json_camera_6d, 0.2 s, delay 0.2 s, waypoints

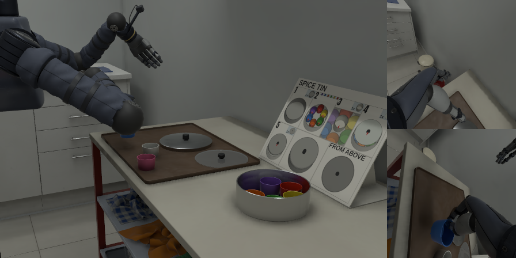R -230 -15 1545, 43 89 15, 24 -27 93, 0, tips 15 38 124, 17 52 126, 7 44 66, -10 41 60, -21 40 54. L -140 -280 1735, 74 67 2, 4 -2 -100, 96, tips 15 12 123, 21 -106 124, 4 -106 125, -13 -107 122, -28 -104 102. Base. Camera 501, 0 -96 -28
{"right": {"position": [-0.230, -0.015, 1.545], "rotation": [-0.874, 0.360, 0.327, 0.236, -0.273, 0.932], "gripper": 0.000, "thumb": [0.015, 0.038, 0.124], "index": [0.017, 0.052, 0.126], "middle": [0.007, 0.044, 0.066], "ring": [-0.010, 0.041, 0.060], "little": [-0.021, 0.040, 0.054]}, "left": {"position": [-0.140, -0.280, 1.735], "rotation": [0.673, -0.739, 0.038, 0.037, -0.018, -0.999], "gripper": 0.096, "thumb": [0.015, 0.012, 0.123], "index": [0.021, -0.106, 0.124], "middle": [0.004, -0.106, 0.125], "ring": [-0.013, -0.107, 0.122], "little": [-0.028, -0.104, 0.102]}, "base": [0.000, 0.000, 0.000]}

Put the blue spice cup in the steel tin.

{"right": {"position": [-0.230, -0.017, 1.545], "rotation": [-0.873, 0.356, 0.333, 0.244, -0.273, 0.931], "gripper": 0.000, "thumb": [0.016, 0.044, 0.122], "index": [0.018, 0.046, 0.124], "middle": [0.007, 0.045, 0.066], "ring": [-0.010, 0.040, 0.061], "little": [-0.021, 0.040, 0.053]}, "left": {"position": [-0.140, -0.280, 1.735], "rotation": [0.677, -0.735, 0.031, 0.023, -0.021, -1.000], "gripper": 0.096, "thumb": [0.015, 0.012, 0.123], "index": [0.021, -0.106, 0.124], "middle": [0.004, -0.106, 0.125], "ring": [-0.013, -0.107, 0.122], "little": [-0.028, -0.104, 0.102]}, "base": [0.000, 0.000, 0.000]}
